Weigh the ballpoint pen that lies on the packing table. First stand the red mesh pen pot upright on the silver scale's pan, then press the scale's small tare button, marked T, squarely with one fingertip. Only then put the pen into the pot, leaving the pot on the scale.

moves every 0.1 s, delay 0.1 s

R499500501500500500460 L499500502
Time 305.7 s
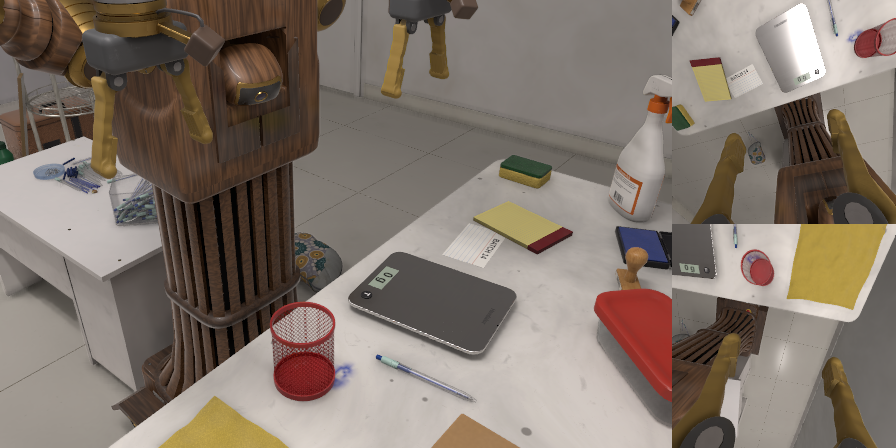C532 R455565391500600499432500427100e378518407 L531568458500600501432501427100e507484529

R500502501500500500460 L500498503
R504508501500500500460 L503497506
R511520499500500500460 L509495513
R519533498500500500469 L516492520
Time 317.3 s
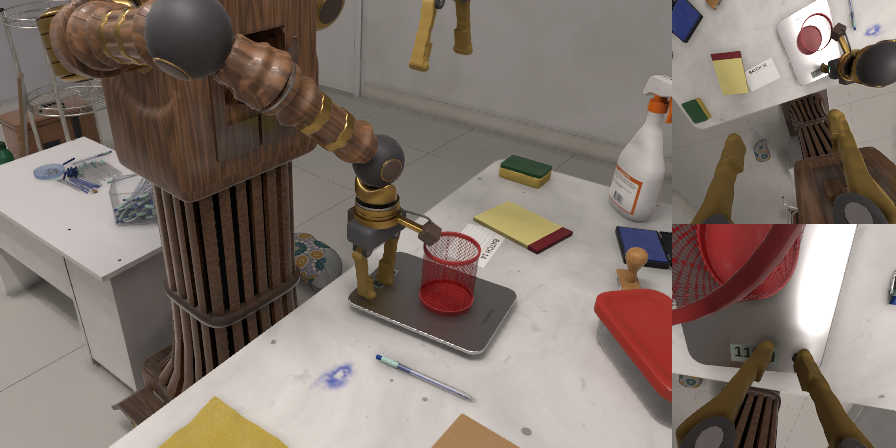C532 R518641435502600502432503427028e459537415 L541563471500600500432500427100e512481540

R499521501
hold
R500501499500500500500 L501502499
hold
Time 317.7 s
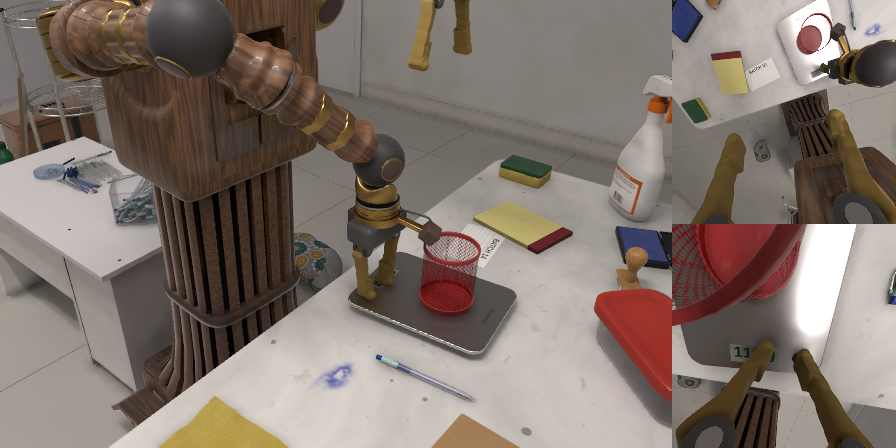C532 R518641435501600501432501427028e460537416 L541563471500600500432500427100e512481540

hold
hold
hold
R498500502 L499499501
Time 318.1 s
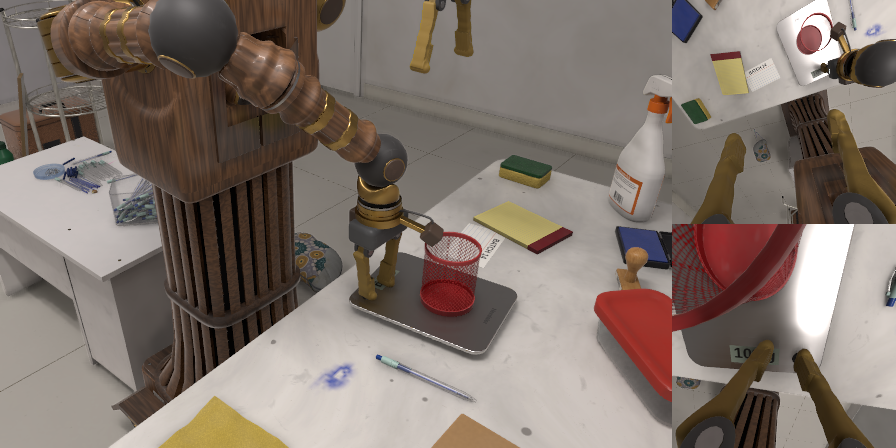C532 R518641434502600501432502427028e460537416 L541563471500600501432500427100e512481540

R498494502
R498484501
R500465499499499498500e492491496
R502448494497497496500e486480495
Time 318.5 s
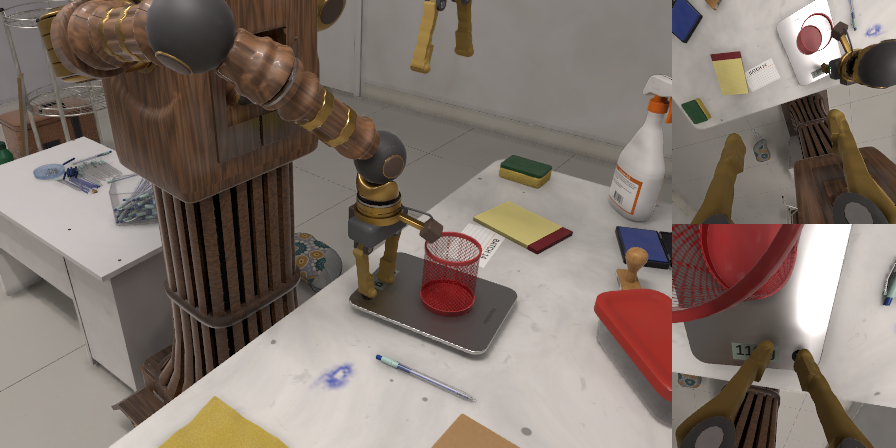C532 R518635434503600501432503426028e458534416 L542563471500600501432500427100e512481540

R507439484495496495500e483478495
R512440473495496494500
R519456458495496494500
R525475445494495494500
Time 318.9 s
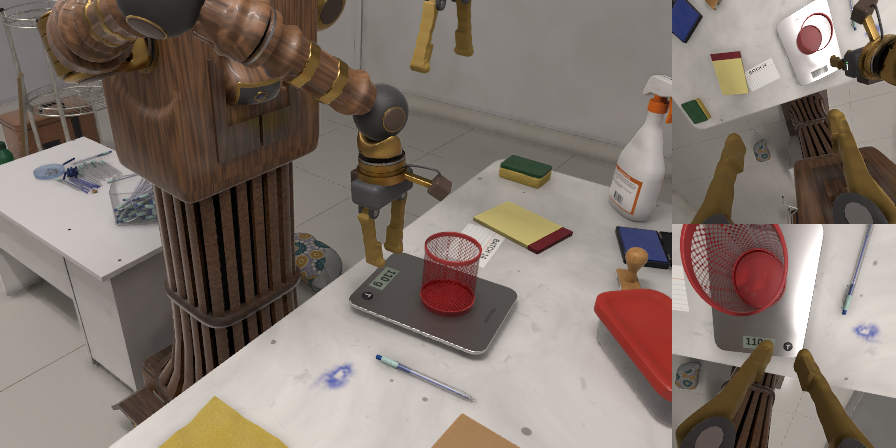C532 R522619427509600496436503424028e451524414 L542563471500600501432500427100e512481540

R528497438494495494500e507531491
R528513436494495494500e514543492
R527526437494496493500e517553493
R525534440494496493500e522557498
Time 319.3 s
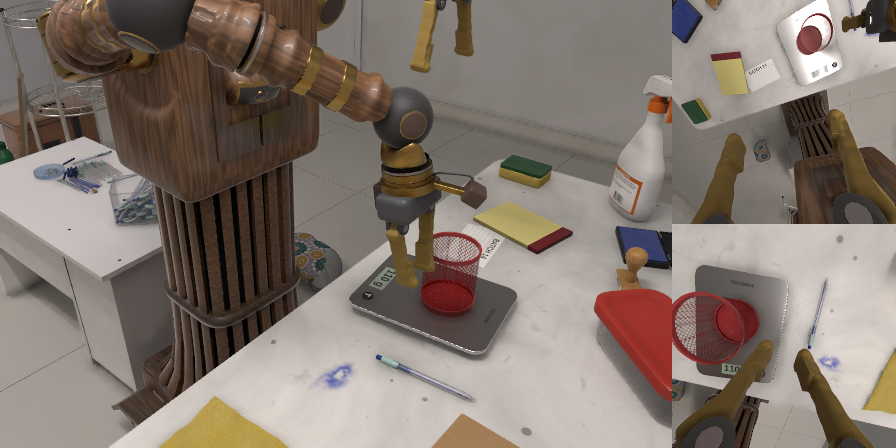C532 R532620406515598492440503420028e452532411 L542563471500600500432500427100e512481540

R524539444493496493500e523562502
R522539449493495494500
R516534460494496495500
R510525472496497496500
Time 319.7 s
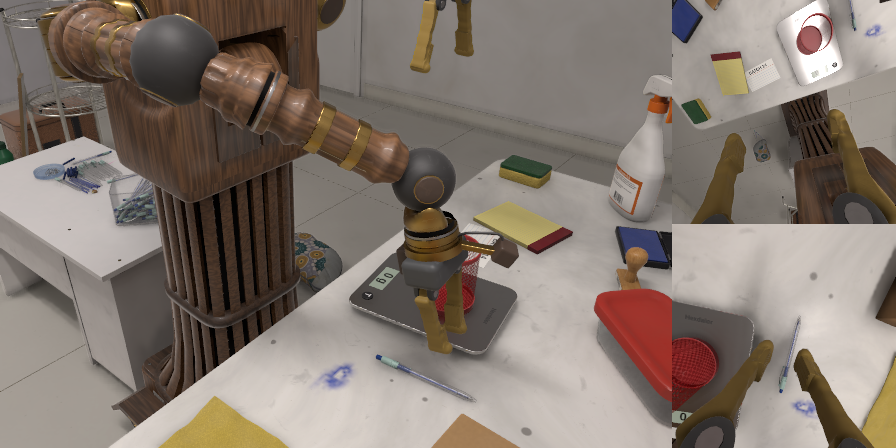C532 R539632389522597487444501417028e457546411 L542563471500600500432500427100e512481540

R504515485
hold
R499502500
hold
